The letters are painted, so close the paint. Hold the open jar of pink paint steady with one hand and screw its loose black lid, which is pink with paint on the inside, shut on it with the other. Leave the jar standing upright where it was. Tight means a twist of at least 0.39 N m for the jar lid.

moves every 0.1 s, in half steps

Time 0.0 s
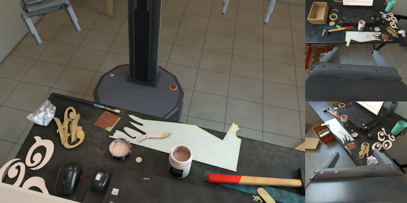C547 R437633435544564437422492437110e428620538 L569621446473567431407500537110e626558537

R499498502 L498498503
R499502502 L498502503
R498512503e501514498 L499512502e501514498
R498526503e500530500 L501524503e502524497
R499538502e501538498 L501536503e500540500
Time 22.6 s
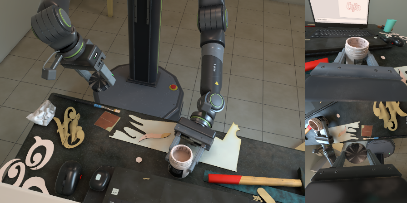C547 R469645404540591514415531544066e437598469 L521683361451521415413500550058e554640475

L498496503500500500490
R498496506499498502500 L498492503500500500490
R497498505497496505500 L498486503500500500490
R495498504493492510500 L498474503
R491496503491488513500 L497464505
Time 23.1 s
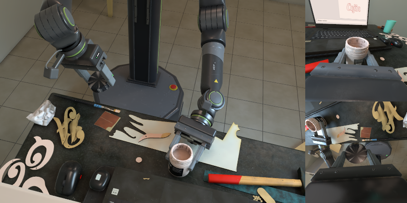C547 R468645403534593513412527539066e438598469 L521680361451521415413500550058e554641476

R489494502491486518500 L489456509498504499500
R490494501489484519500 L481452514498506499500
R490496501488482521500 L467454521499512502500
R487496498487482523500 L449460533499518502500
R488496499488484521500 L431466543500524500500
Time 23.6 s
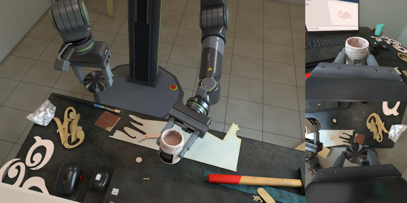C547 R465644401514599506403512522066e442598470 L512669366442520421419500559058e556643481

R488494499489484519500 L415472552500530500500
R488494499491486518500 L409478557500534500500
R493494500491488513500 L407480560500536500500
R494496501494492508500 L406480562500536500500
R496498502497496505500 L403482563500536500500
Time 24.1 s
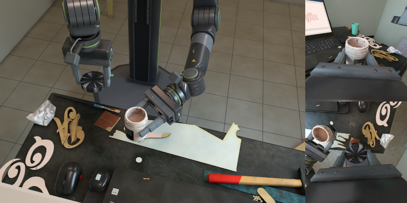C547 R464643400500600500401500511066e446599471 L487665382420521444442500582058e550646484

L404480561499536502500
L408480559499536502500
L416482557500532500500
L428484550498528499500
L442486540497524501500
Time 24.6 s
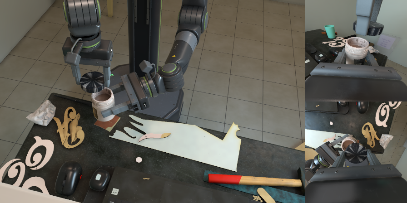C547 R464644400500600500401500510066e446599471 L465661396407521470469500595058e539646484

L458490530500516500500
L475492519500510500500
hold
hold
R498498506
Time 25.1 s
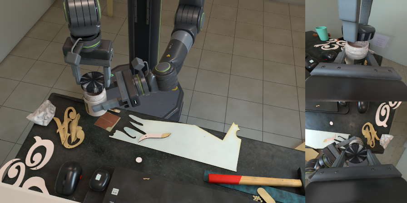C547 R464644400500600500401500510066e446599471 L460660399405521476475500597058e536646483

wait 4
L499498502
hold
hold
hold
R497508505
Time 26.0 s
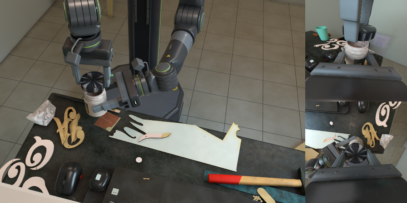C547 R464644400500600500401500510066e446599471 L460660399405521476475500597058e536645483

R497518505
R497524505
R499524504
R498522506
R498518506500504500500
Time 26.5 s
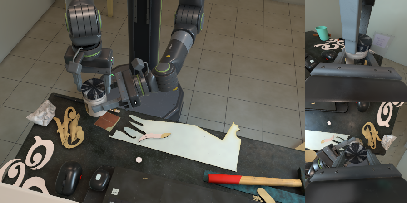C547 R463651400500600500401500511066e446601472 L460660399405521476475500597058e536645483

R498510506500530500500
R497502505500560500500 L498496503500500500500
R497500505500584500500
R497500505500600500500
R498500506499606502500
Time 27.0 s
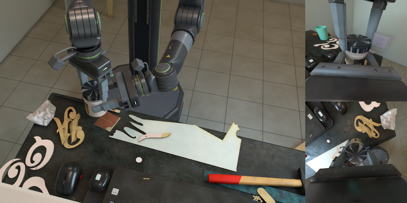C547 R463651400500600500431500572066e446601472 L460660399405521476475500597058e535645482

R498500506499608502500
R498500506500608500500 L501496503
R498500506500606500500
R497500505500606500500
R498500506502608501500
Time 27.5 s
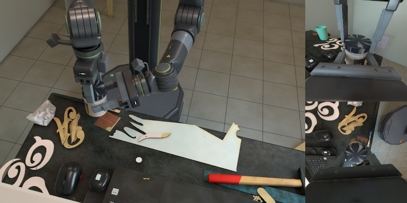C547 R463652400500600499525501597066e446601472 L460660399405521476475499597058e536645482

R498500506502608501500
R497498508502606501500
R497498508500606500500
R497498508502606501500
R497500508503606499500
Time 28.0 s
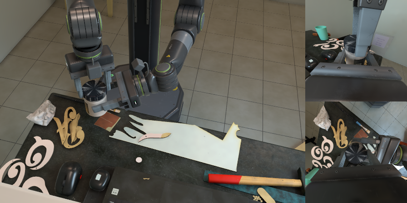C547 R463652400500600499596501529066e447601472 L460660399405521476475499597058e536645482

R498498506503606499500
R498498506503606499500
R498498506500606500500
R497498508500608500500
R497498508501608498500
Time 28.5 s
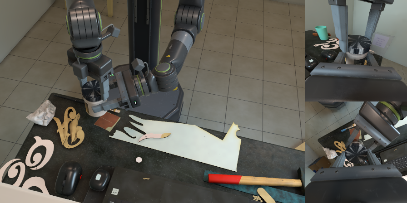C547 R463652400500600500575500434066e447601472 L460660399405521476475499597058e536645482

R498498506501606498500
R498498506502604501500
R498496506502590501500
R498496506501572498500
R497496508501542498500 L498498503496500499500
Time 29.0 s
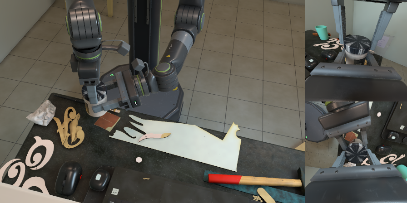C547 R463652400500600500502500400066e446600472 L460660399405521476475499597058e536645482

hold
hold
hold
R500496507500500500512
hold
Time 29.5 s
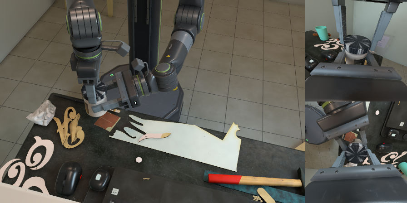C547 R463652400500600499500499400066e447602473 L460660399405521476475500597058e535645482

R498496506503500499500
R498496506
hold
hold
R498498506500488500500
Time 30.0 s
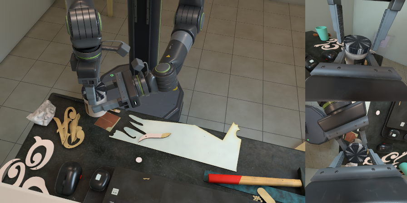C547 R463652400500600500501500400078e446601472 L460660399405521476475501597058e535645483

R498498506500466500500
R498498506500446500500
R497496505500430500500 L501496503502500501500
R497498505500422500500
R498498506500420500500
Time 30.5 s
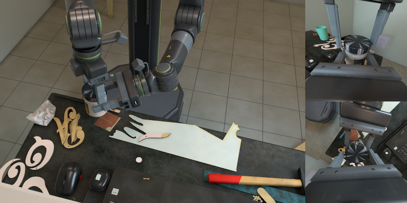C547 R463652400500600500558500418078e446600472 L460660399405521476475500597058e536645482

R498498506500426500500 L498496503
R498498506500438500500
R498496506500458500500
R498496506500480500500
hold
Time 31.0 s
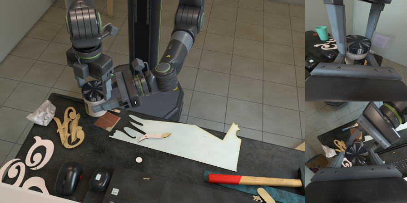C547 R463652400500600500586500448078e446600472 L460660399405521476475500597058e536645483

hold
R498498506500502500460
R498498506500500500460
R498498506498500499460
hold
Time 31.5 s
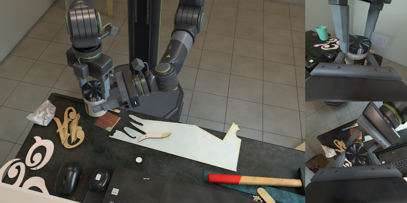C547 R463652400500600500585500448066e446601472 L460660399405521476475500597058e535645483

R498498506500500500460
R499498504500500500490
R499498504500506500490
R497498505500530500490
R497498505500558500500
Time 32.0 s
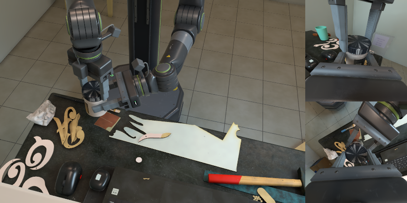C547 R463652400500600500576500435066e447600472 L460660399405521476475500597058e536645482

R497498505500582500500
R498498506500598500500
R498498506500604500500
R498498506500606500500
R498498506500606500500
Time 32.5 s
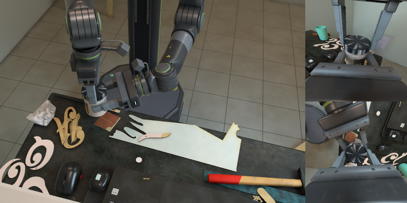C547 R463652400500600500492500400066e446601472 L460660399405521476475499597058e535645482

R498496506500604500500
R498496506500590500500
R498498506500572500500
R498498506502544501500
hold
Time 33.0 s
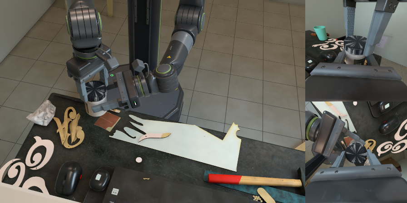C547 R463652400500600500436500423066e447601472 L460660399405521478478499597058e536645481

R498496506500508500500
hold
hold
R497498505500506500516
hold
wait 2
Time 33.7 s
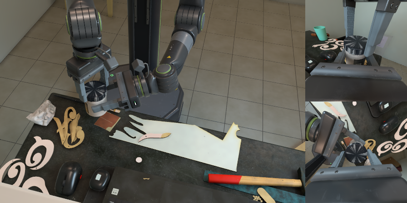C547 R463652400500600499435499424077e446601472 L460660399405521477476500597058e536645482

hold
hold
R498496506
R498484506
R498472506 L502496501
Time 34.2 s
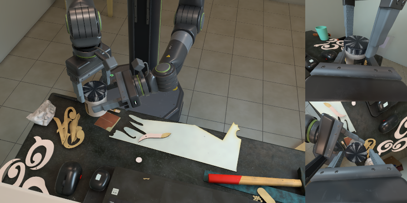C547 R463651400500600499434499425082e446601472 L460660399405521476475500597058e535645483

R498456506 L513500494500494500500
R499444504 L527502484500488500500
R499448504 L549506470500480500500
R498462506 L568508456500474500500
R498480506 L582512449500468500500
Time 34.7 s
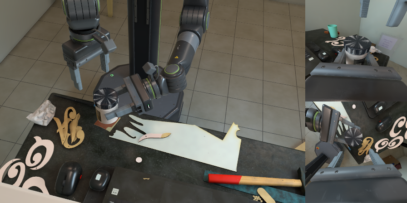C547 R463639400500600499434499425082e446598471 L471662392410521463462500592058e541646483

L592514446500464500500
L595514443498464499500
L597514442498464499500
L598512440500462500500
L597512442500462500500
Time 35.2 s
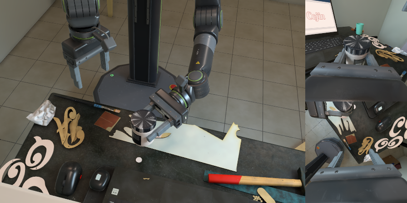C547 R463638400500600499434499425082e446598471 L495666377425521437436500576058e553645483

L593514444499464502500
L587516450497466501500
L570524460498472499500
L550530471501480498500
L529534486501488498500
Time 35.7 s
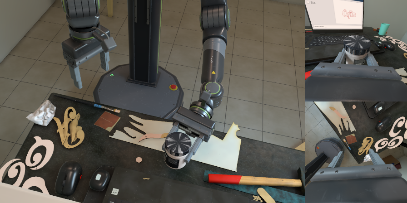C547 R463638400500600499434499425082e446598471 L519674362449521417415500553058e556642478

L513538494500494500500
L503532499
R499496504 L501522503500498500500
L499514504
L499504504
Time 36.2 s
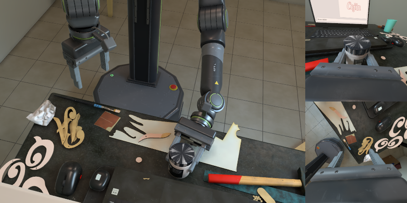C547 R463638400500600499434499425082e446598471 L522683361452521415413500550058e553640474

L499498504
hold
hold
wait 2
R496498502
hold
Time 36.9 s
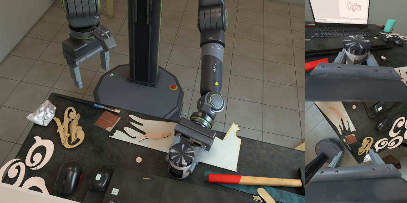C547 R463638400500600499434499425082e446598471 L522683361451521415413500550058e553640474

hold
hold
L498500506498500499532
hold
L499500504
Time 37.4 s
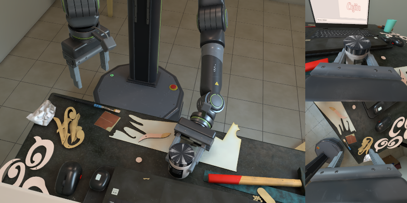C547 R463638400500600499434499425082e446597471 L522683361452520415413500550060e553640474

hold
L498496503500500500500
R498498506
R498498506
hold
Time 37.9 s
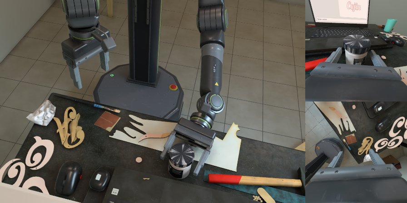C547 R463638400500600499434499425082e446598471 L521683361452521415413500550090e553640474

L502494511
L510492521
L522484539
L533472555496502499500
L538458566491504496500
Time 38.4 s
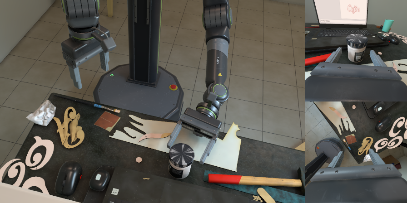C547 R463638400500600499434499425082e446597471 L527680370451519415414502550090e560645484

L538444569484504494500
L528444562483506496500
L515454546486506496500
L506468528491504496500
L501484513
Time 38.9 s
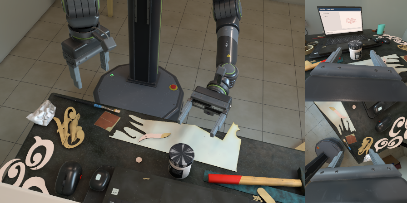C547 R463638400500600499434499425082e446597471 L533668382448512415416511553090e572647500

hold
hold
hold
hold
hold
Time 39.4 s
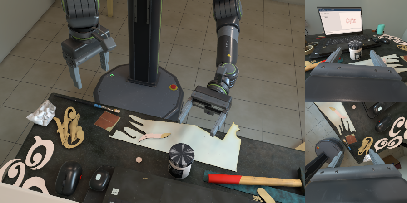C547 R463638400500600499434499425082e446597471 L533668382448512415416511553090e572647501

hold
hold
hold
hold
hold
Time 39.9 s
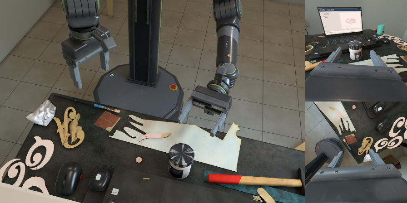C547 R463638400500600499434499425082e446597471 L533668382448512415416511553090e572647501

done
